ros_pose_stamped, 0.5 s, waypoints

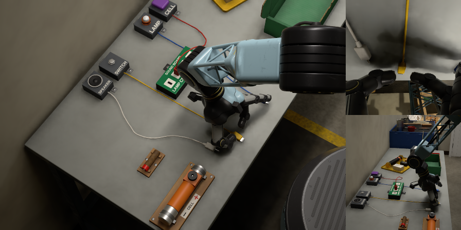R 504 164 25, -44 1 -90, -15 -99 6, 27, tips 0 -27 158, 30 119 162, 0 24 160, -30 125 157. Camera 338 885 1456, 22 -43 -88, -91 -41 -3
pose: {position: {x: 0.5035, y: 0.1642, z: 0.0251}, orientation: {x: 0.970, y: -0.081, z: -0.227, w: 0.013}}
gripper: {position: 0.0271}
thumb: {thumb_x: 0.0000, thumb_y: -0.0266, thumb_z: 0.1581}
index: {index_x: 0.0303, index_y: 0.1186, index_z: 0.1622}
middle: {middle_x: 0.0000, middle_y: 0.0238, middle_z: 0.1602}
ring: {ring_x: -0.0303, ring_y: 0.1247, ring_z: 0.1567}

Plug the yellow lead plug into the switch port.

pose: {position: {x: 0.5039, y: 0.1640, z: 0.0069}, orientation: {x: 0.971, y: -0.081, z: -0.226, w: 0.014}}
gripper: {position: 0.0275}
thumb: {thumb_x: 0.0000, thumb_y: -0.0262, thumb_z: 0.1578}
index: {index_x: 0.0303, index_y: 0.1254, index_z: 0.1560}
middle: {middle_x: 0.0000, middle_y: 0.0241, middle_z: 0.1603}
ring: {ring_x: -0.0303, ring_y: 0.1251, ring_z: 0.1570}
